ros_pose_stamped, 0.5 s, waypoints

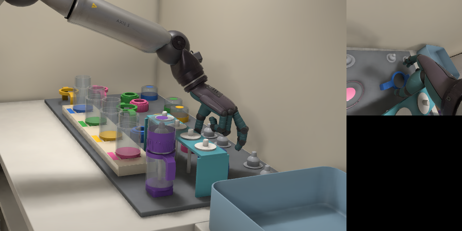R 732 -253 881, 0 -1 -100, 73 -68 1, 82, tips 15 -2 124, 24 95 126, 6 95 125, -10 40 66, -21 39 59. Base. Camera 102 -1340 1315, 41 87 -29, 91 -41 4
pose: {position: {x: 0.7317, y: -0.2529, z: 0.8813}, orientation: {x: 0.917, y: 0.400, z: -0.002, w: 0.006}}
gripper: {position: 0.0820}
thumb: {thumb_x: 0.0150, thumb_y: -0.0017, thumb_z: 0.1241}
index: {index_x: 0.0237, index_y: 0.0953, index_z: 0.1256}
middle: {middle_x: 0.0058, middle_y: 0.0953, middle_z: 0.1254}
ring: {ring_x: -0.0101, ring_y: 0.0400, ring_z: 0.0656}
little: {little_x: -0.0210, little_y: 0.0387, little_z: 0.0592}
base: {forward: 0.0000, left: 0.0000, turn_left: 0.000}

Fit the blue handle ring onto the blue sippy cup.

pose: {position: {x: 0.7264, y: -0.2515, z: 0.8834}, orientation: {x: 0.914, y: 0.399, z: -0.071, w: 0.032}}
gripper: {position: 0.0727}
thumb: {thumb_x: 0.0150, thumb_y: 0.0043, thumb_z: 0.1241}
index: {index_x: 0.0236, index_y: 0.0913, index_z: 0.1256}
middle: {middle_x: 0.0068, middle_y: 0.0903, middle_z: 0.1254}
ring: {ring_x: -0.0101, ring_y: 0.0400, ring_z: 0.0654}
little: {little_x: -0.0207, little_y: 0.0387, little_z: 0.0592}
base: {forward: -0.0001, left: 0.0001, turn_left: 0.000}
